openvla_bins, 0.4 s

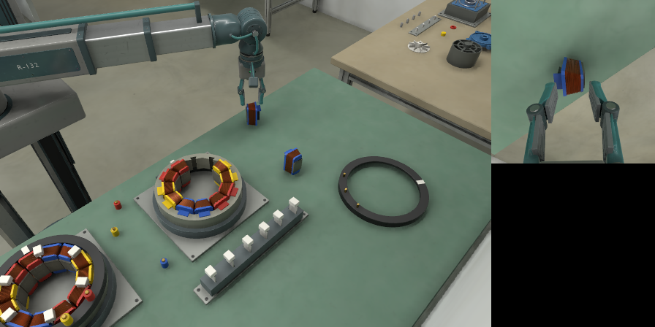R 18 -193 1111, 2 69 72, -100 7 -5, 41. Base. Camera 767, -1 -69 -73

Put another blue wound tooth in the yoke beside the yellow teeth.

128 134 135 127 128 128 108 128 128 128
